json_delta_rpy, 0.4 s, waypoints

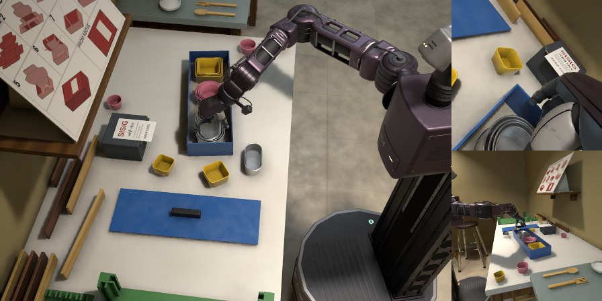R 548 -225 89, 0 0 -100, 100 4 0, 55, tips 12 -7 104, 13 85 105, 5 36 62, -8 34 56, -18 33 49. Base. Camera 636 701 1196, -9 -60 -79, -99 14 0

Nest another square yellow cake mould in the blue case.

{"arm": {"position": {"x": 1.4, "y": 109.3, "z": -22.0}, "rotation": {"roll": -0.3, "pitch": -0.3, "yaw": 15.9}, "thumb": {"thumb_x": 0.1, "thumb_y": 0.6, "thumb_z": -0.5}, "index": {"index_x": 0.0, "index_y": 0.1, "index_z": 0.0}, "middle": {"middle_x": 0.0, "middle_y": 0.3, "middle_z": -0.5}, "ring": {"ring_x": -0.1, "ring_y": -0.2, "ring_z": -0.4}, "little": {"little_x": 0.1, "little_y": 0.0, "little_z": 1.7}}, "base": {"forward": -0.1, "left": 0.0, "turn_left": 0.0}}
